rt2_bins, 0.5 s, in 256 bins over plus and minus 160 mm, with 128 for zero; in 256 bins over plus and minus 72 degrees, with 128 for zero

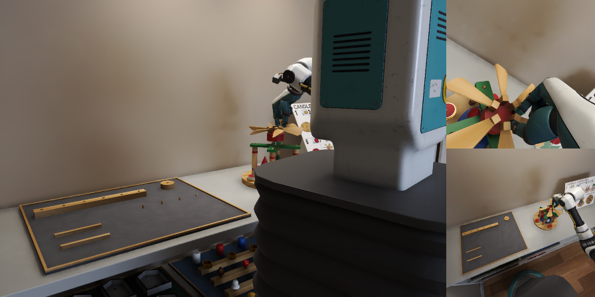R 519 -470 1027, 0 0 -100, 96 -29 0, 1, tips 15 34 124, 16 57 126, 7 43 71, -10 40 63, -21 39 57. Base. Camera -247 580 1205, 70 -69 -20, -70 -71 0

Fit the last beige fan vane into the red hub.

0 129 128 128 128 128 132 255 127 122 130 127 134 130 128 128 128 128 128 127 128 128 128 128 128 128
